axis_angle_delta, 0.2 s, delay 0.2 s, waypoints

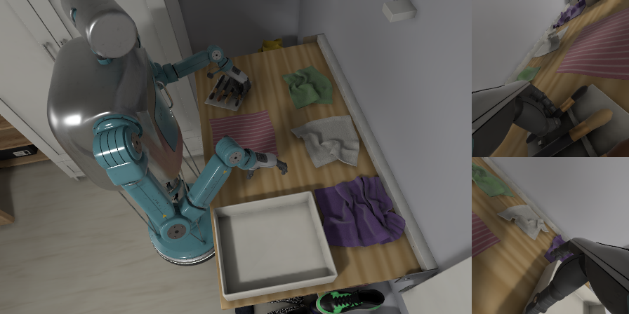R 420 -210 952, 0 0 -100, 100 0 0, 96, tips 15 -12 123, 21 106 124, 4 106 125. L 425 335 806, 0 0 -100, -88 47 0, 9, tips 15 -35 124, 21 -60 125, 4 -59 125. Base. Camera 318 -748 1915, 1 55 -84, 98 -18 -11

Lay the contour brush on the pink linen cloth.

right position: 0.1 0.0 0.0; rotation: -0.20 -0.97 -0.17 0.5; thumb: 0.0 0.0 0.0; index: 0.0 0.0 0.0; middle: 0.0 0.0 0.0
left position: 0.0 0.0 2.0; gripper: 0.0; thumb: 0.1 -1.1 -0.3; index: 0.0 0.8 -0.3; middle: 0.1 0.4 -0.2
base: 0.0 0.0 0.0
